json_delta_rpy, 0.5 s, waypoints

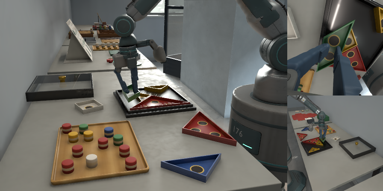R 485 -270 67, -11 2 -99, -98 15 11, 18. Base. Camera 854 653 394, -38 -86 -33, -91 41 0

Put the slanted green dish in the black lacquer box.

{"arm": {"position": {"x": 0.1, "y": 1.7, "z": -4.3}, "rotation": {"roll": -0.2, "pitch": 0.0, "yaw": 0.0}, "grip": 0.24}, "base": {"forward": 0.0, "left": -0.1, "turn_left": 0.0}}
